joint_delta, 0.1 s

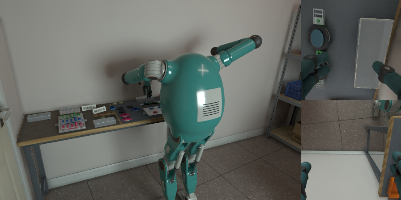R joints 72 127 -71 137 105 -69 -62, 251 -422 220, 0 -1 -100, 0 100 -1, 126, tips 0 -75 146, 12 74 147, -12 74 147. L joints 73 28 -56 77 -116 94 57, 514 58 67, 0 1 -100, 100 -1 0, 70, tips 0 44 145, 12 -43 147, -12 -42 147. Torso joints 471. Base. Camera -1058 795 722, 83 -41 -38, -44 -90 1

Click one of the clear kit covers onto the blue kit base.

R500500499500500501499500i500500500m500500500 L494497495494493488497501t500501500i500500500m500500500 B500500500
